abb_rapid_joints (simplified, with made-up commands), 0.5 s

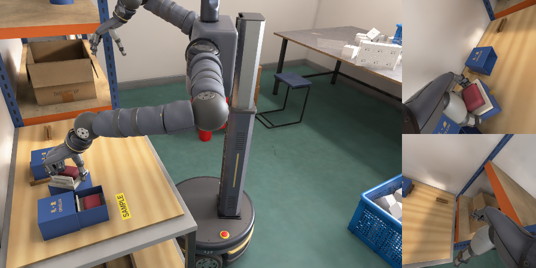R joints 114 14 -83 111 -100 98 -84, 440 40 313, 0 0 -100, 100 0 0, 96, tips 15 -12 123, 21 106 124, 4 106 125, -13 107 122, -28 104 102. L joints 92 96 -104 103 88 -41 -4, 460 510 85, 1 2 -100, -99 17 -1, 77, tips 15 -1 124, 24 -93 126, 6 -93 126, -10 -42 56, -22 -42 51. Torso joints 669. Base. Camera 82 1177 676, -1 -84 -54, -100 -1 4
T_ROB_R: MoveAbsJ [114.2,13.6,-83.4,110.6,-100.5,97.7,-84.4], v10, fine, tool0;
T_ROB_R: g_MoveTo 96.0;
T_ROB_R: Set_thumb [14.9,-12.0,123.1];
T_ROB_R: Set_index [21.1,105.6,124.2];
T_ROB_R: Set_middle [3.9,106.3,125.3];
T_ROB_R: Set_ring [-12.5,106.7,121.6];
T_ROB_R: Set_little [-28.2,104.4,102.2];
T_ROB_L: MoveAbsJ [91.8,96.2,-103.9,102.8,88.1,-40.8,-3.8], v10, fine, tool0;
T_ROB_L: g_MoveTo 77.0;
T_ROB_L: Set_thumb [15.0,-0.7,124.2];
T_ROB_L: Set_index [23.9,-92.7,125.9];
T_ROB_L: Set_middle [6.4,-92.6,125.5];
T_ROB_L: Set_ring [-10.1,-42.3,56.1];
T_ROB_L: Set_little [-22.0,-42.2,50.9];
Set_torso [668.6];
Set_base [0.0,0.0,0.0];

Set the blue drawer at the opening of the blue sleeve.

T_ROB_L: MoveAbsJ [90.3,95.5,-105.1,103.2,87.7,-38.8,-2.4], v40, fine, tool0;
T_ROB_L: g_MoveTo 96.0;
T_ROB_L: Set_thumb [15.0,9.7,124.2];
T_ROB_L: Set_index [23.9,-102.3,125.9];
T_ROB_L: Set_middle [6.4,-103.6,125.5];
T_ROB_L: Set_ring [-10.1,-39.3,59.1];
T_ROB_L: Set_little [-21.0,-40.2,55.9];
Set_base [-0.1,0.0,0.0];
